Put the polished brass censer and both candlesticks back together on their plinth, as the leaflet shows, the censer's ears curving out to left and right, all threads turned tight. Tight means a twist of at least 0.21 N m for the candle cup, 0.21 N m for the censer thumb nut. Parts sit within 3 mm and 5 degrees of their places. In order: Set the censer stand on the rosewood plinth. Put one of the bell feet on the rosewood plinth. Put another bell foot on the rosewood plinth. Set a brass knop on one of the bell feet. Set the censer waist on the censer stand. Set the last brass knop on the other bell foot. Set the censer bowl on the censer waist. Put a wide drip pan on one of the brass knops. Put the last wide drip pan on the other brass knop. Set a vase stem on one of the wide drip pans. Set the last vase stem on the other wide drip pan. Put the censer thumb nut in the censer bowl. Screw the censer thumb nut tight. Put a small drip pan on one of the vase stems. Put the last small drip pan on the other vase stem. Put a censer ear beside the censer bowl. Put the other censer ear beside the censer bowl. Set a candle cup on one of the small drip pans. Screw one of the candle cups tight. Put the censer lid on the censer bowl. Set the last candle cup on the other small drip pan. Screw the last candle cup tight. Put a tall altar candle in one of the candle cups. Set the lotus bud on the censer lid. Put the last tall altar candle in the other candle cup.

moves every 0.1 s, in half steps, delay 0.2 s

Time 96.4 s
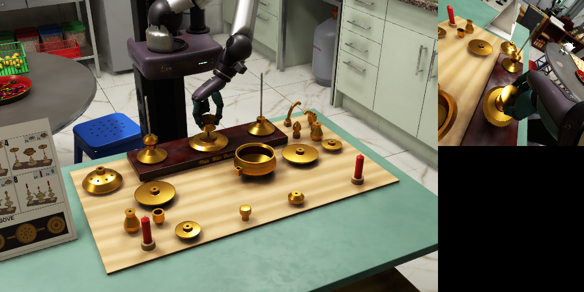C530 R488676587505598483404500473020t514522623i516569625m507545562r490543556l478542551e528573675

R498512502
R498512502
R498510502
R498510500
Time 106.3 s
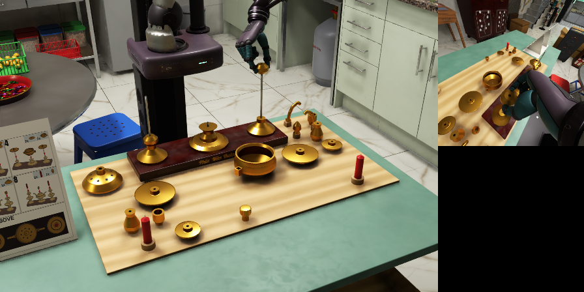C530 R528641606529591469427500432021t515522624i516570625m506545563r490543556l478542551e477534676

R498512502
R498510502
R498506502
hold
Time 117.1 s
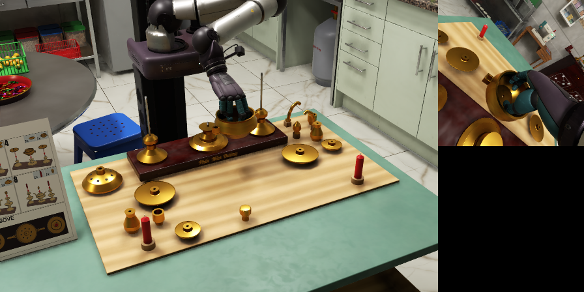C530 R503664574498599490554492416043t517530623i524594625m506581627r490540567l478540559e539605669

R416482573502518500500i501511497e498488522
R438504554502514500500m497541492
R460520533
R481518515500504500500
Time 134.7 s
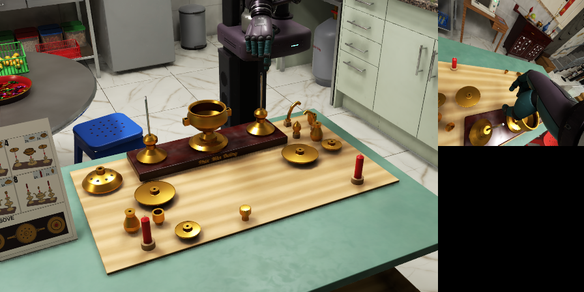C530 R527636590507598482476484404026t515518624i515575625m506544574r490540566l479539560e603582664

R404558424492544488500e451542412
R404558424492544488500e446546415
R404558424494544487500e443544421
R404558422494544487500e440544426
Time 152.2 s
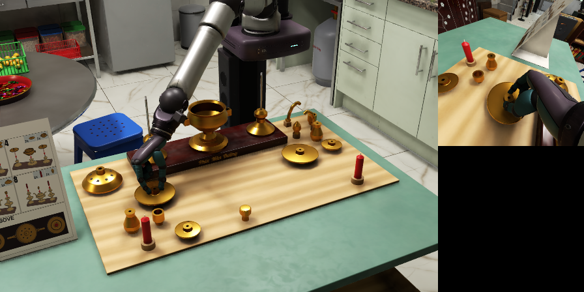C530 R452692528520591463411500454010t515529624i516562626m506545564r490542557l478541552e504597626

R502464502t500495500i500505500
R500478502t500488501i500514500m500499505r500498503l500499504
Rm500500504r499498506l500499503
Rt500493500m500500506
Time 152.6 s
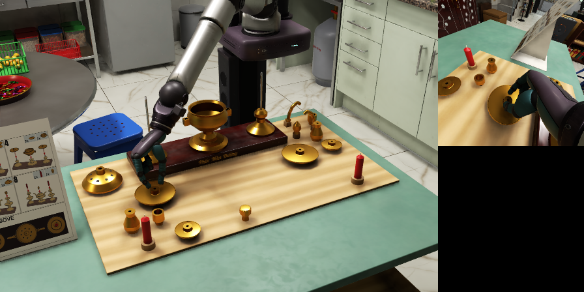C530 R453686528520591462411500454013t515527624i516565625m506544564r491542557l478541552e504593627

R502496502m500500506l501498503
Rm500500506r500500502l501498503
Ri499500500r500500502
Rr500500502l500500502
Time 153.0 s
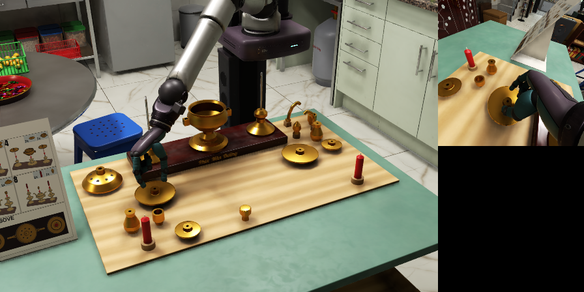C530 R452686528520591463411500454026t515518624i516576625m506543571r490540563l479539556e504593627

R501506504500498500500t500505500i499495500r500500502l500501502
R501522506i500495500
R501532506i500494500
R501532504500498502500t500504500i500494500l500500501
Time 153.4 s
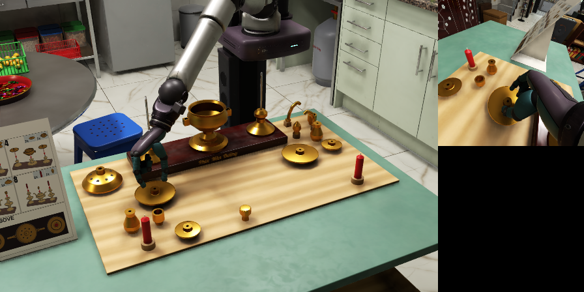C530 R453686528520591463411500454026t515519624i515575625m506543574r490540565l479539558e504593627

R501524504t500503500i500494500
Rt500503500i500494500
R502502502t500504500i501494500
Ri501494500
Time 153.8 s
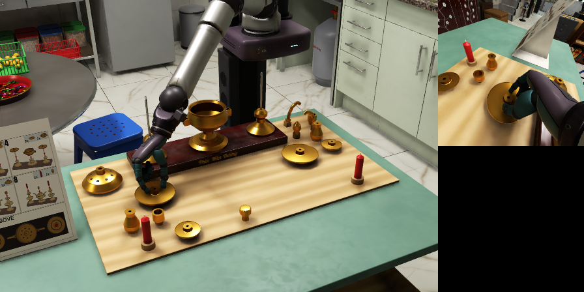C530 R453692529519591463412500453016t515524624i515567626m506543574r490540566l478539560e503596626

Rt500504500i500499500
Rt500504500
Rt500504500
Rt500505500
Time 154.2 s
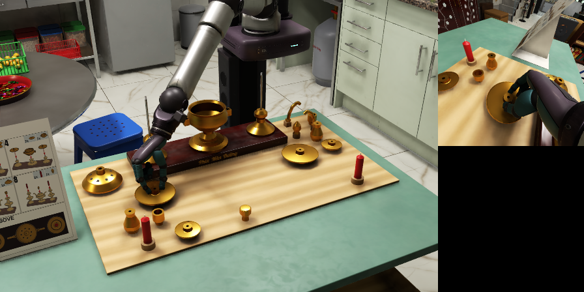C530 R452692529519591463412500453011t516528624i515564626m506543574r490540566l478539560e503597626

Rt499501500i500496499
Rt500507498i501490497m500500499r500501499l501500499
Rt500513496i502483495m500500497r500500497l501500497
Rt501517494i503481493
R501488504i503482494m500500497r500500497
R501466506i503482494m500500497r500500497l501500497
R500434510t501514496i503485495m500500497
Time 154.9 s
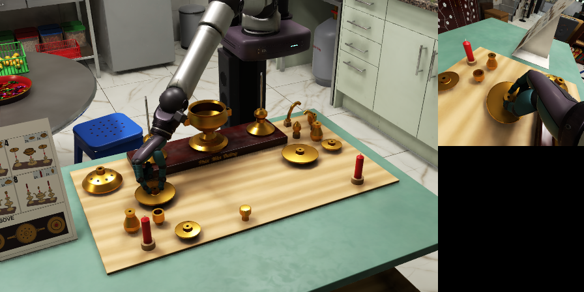C530 R453692529519591463412500453007t516531624i515563625m506544571r490540563l479539557e503596626

R498400520t501516495i503483494m500500497r500500497
R497384530t501517495m500500497r500501497l500500498
R493376537m500500497l500500498
R495376542t502517495m500500497r500501497l500500498
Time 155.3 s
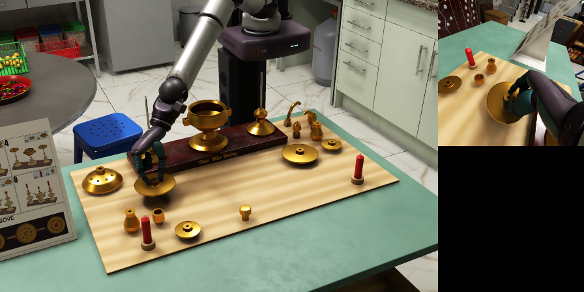C530 R452681531519591463412500453008t515530624i516562625m507544568r490540560l479539555e504584630

R494376544
R495378550500500498500m500500497r500501498l500501499
R492382555
R491386561
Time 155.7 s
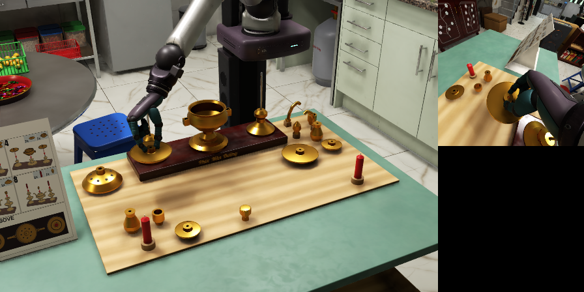C530 R451659538519591463412499453008t515530624i516562625m507544565r490541557l479539552e505568639

R490388567500502500500m500501499r499502499l500501499
R489390573e507428576
R490394577
R489422585
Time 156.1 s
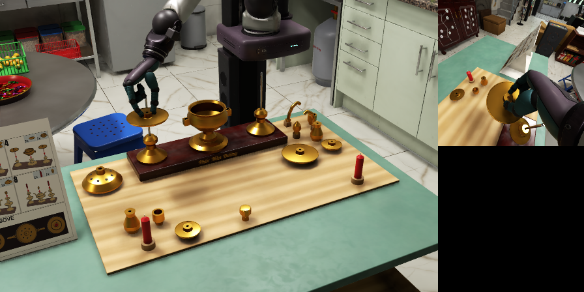C530 R449639548519591462411500454008t515531624i516562625m507544562r490542556l478541551e507554652

R487468595
R489510585
R491532559
R497530530
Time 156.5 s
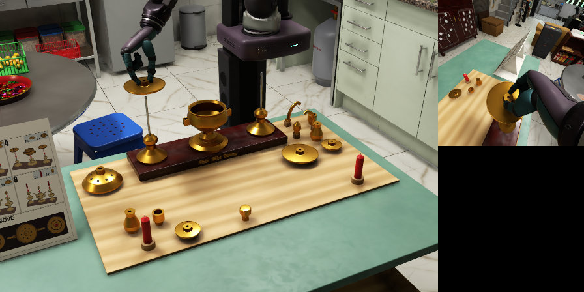C530 R447628564519591462411500454008t515531624i516562625m507545562r490543556l478541551e507545665

R500518512
hold
hold
hold
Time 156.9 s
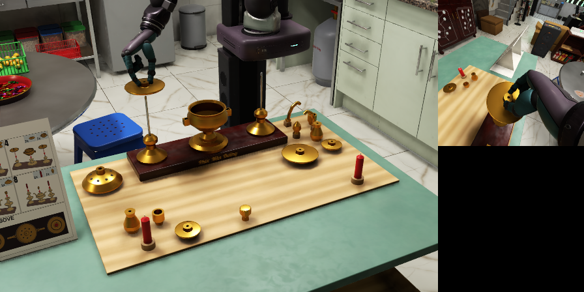C530 R446633569519591462411500454008t515531624i516562625m507545562r490543556l478541551e505545666

R499500504
R499504504496500499500
R499508504494500499500
R499510504
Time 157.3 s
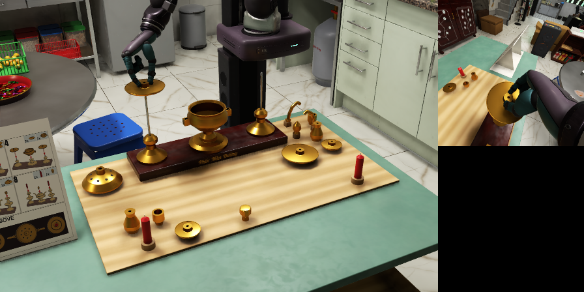C530 R446634569519591462411500454008t515531624i516562625m507545562r490543556l478541551e505545666

R499510504
R501510504t503517495l500501500
R501510504
R501512504
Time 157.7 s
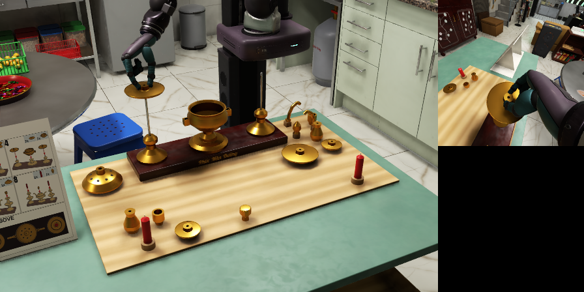C530 R446636569520590460411499454008t515530624i516562625m507545562r490543556l478541551e503545666

R500510502
R500510502
R502510502
R502508502
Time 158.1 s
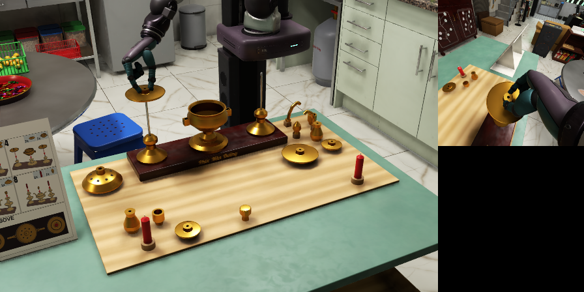C530 R446638569520590460411499454008t516530624i516562625m507545562r490543556l478542551e502546666

hold
hold
hold
R501522504
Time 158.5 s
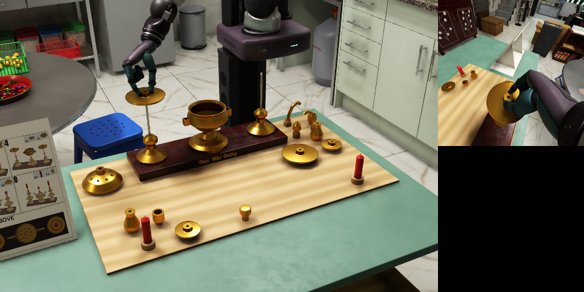C530 R446640569520590460411499454008t517530624i516562625m507545562r490543556l478542551e502547665

R501552506
R501584506
R499600504
R502598502
R502584502
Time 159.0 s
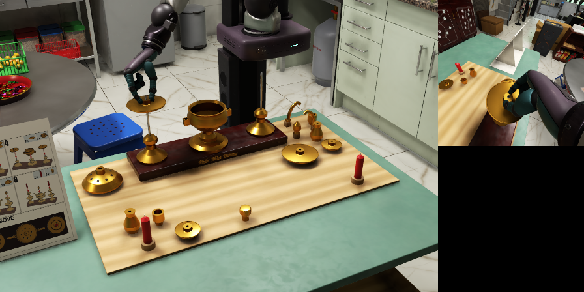C530 R446651569520590460411499454008t517530624i516562625m507545562r490543556l478542551e497552661

R501558504
R501534504
R501514504
hold
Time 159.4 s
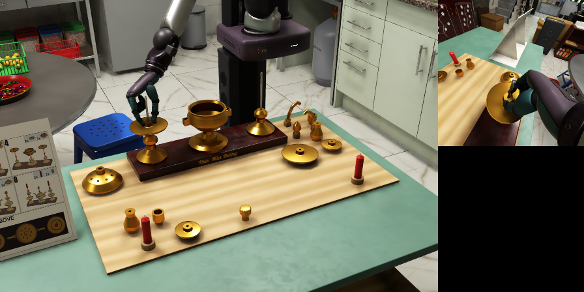C530 R446665569520590460411499454008t517530624i516562625m507545562r490543556l478542551e491558657

R502498502
hold
hold
hold
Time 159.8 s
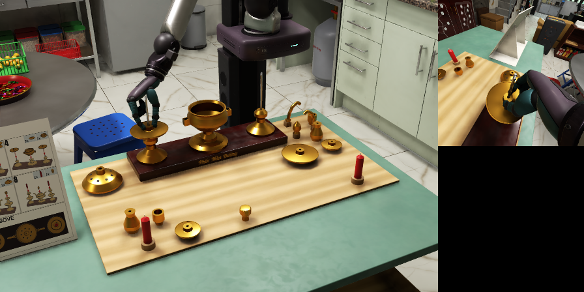C530 R446667569520590460411499454008t517531624i516562625m507545562r490543556l478542551e491558657

R500498502t501513496i502487496
R499494504500502498500t500504499i500496499
R499476518t500499500i500501500
R498454536500500500500t500497500i500503500
R508444568500494500500t500495500i500505500
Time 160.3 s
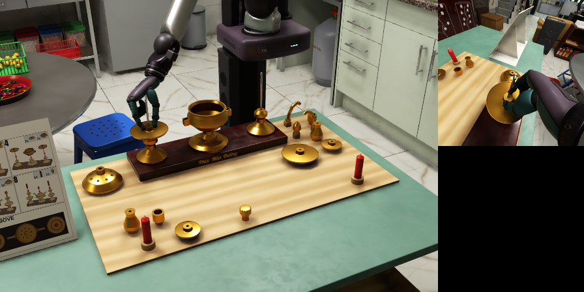C530 R446666569520590460411500455009t516530624i515563626m507545562r490543556l478542551e492557658

R527446590500490500500t500488500i500512500m500499505r500498504l501498503
R560456586500488500500t499490500m500499506r500499504l500499503
R592462563500488500500i500507500m500500506r500498507l500499504
R618470535502488500500m499500506r500500504l500499502
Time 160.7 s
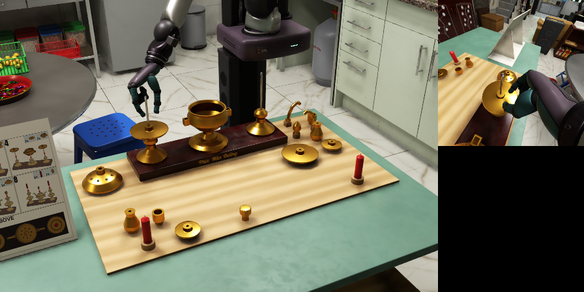C530 R448657581521590461412500452020t516523624i515571625m507544565r490542558l478541552e492548672

R627474517502488500500m499500506r500500504l501498504
R629478507502488500500r500500502
R629478505500488500500r500500502l501499504
R629478505500488498500r500500502l501500502
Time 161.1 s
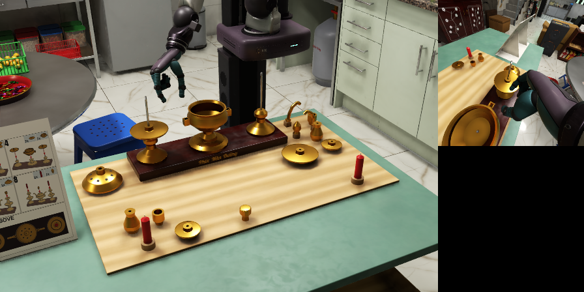C530 R465652587523590463416499447027t516518624i515575625m506544571r490541563l478540556e501542676

R629478505500490498500
R630478503500490500500m500500501r500499501
R628478502500488500500
R615478502500490500500
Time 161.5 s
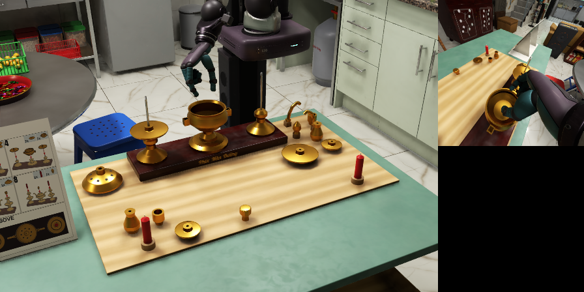C530 R491648588526590465420500440027t515518624i515576626m506544574r490541565l479539559e521535678

R599482503502492500500
R591484504502492500500
R585484503500492500500
R583486503500492500500
